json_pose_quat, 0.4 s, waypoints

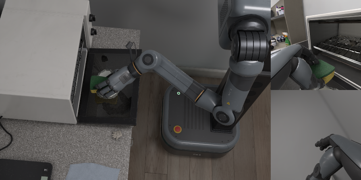R 534 -111 1385, 58 80 -14, 77 -48 43, 96, tips 17 -13 122, 29 106 124, 6 107 125, -18 107 121. L 545 220 980, 60 -13 -79, -47 -86 -21, 44, tips 17 -16 124, 26 -75 124, 6 -79 125, -15 -73 121. Camera 419 884 2312, 0 -44 -90, -100 -8 4
{"right": {"position": [0.534, -0.111, 1.385], "rotation": [0.162, -0.580, -0.483, -0.635], "gripper": 0.096, "thumb": [0.017, -0.013, 0.122], "index": [0.029, 0.106, 0.124], "middle": [0.006, 0.107, 0.125], "ring": [-0.018, 0.107, 0.121]}, "left": {"position": [0.545, 0.220, 0.980], "rotation": [0.023, -0.907, 0.267, -0.325], "gripper": 0.044, "thumb": [0.017, -0.016, 0.124], "index": [0.026, -0.075, 0.124], "middle": [0.006, -0.079, 0.125], "ring": [-0.015, -0.073, 0.121]}}

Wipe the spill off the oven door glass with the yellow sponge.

{"right": {"position": [0.533, -0.111, 1.385]}, "left": {"position": [0.542, 0.123, 0.975], "rotation": [0.029, -0.912, 0.254, -0.321], "gripper": 0.027, "thumb": [0.017, -0.026, 0.123], "index": [0.026, -0.072, 0.124], "middle": [0.006, -0.074, 0.124], "ring": [-0.015, -0.071, 0.121]}}
